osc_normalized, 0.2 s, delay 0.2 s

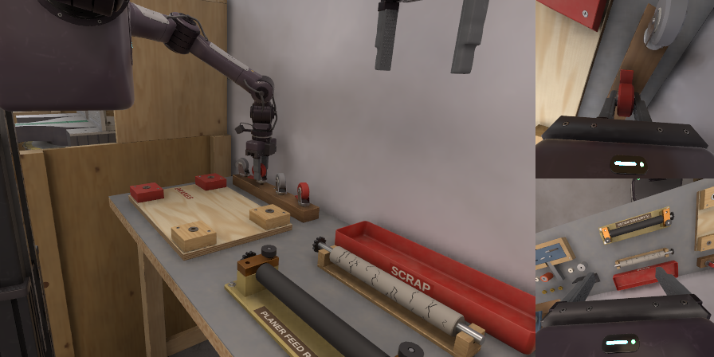R 437 -373 1294, 0 0 -100, 0 100 0, 110. L 560 355 930, 0 0 -100, 87 50 0, 28. Base. Camera 78 -716 1285, 41 86 -30, 91 -42 3

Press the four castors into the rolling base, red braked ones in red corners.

[-0.002, -0.001, 0.000, 0.000, 0.000, 0.000, -1.00, -0.118, 0.096, 0.161, 0.001, 0.014, -0.097, 1.00, 0.000, 0.000, 0.000]
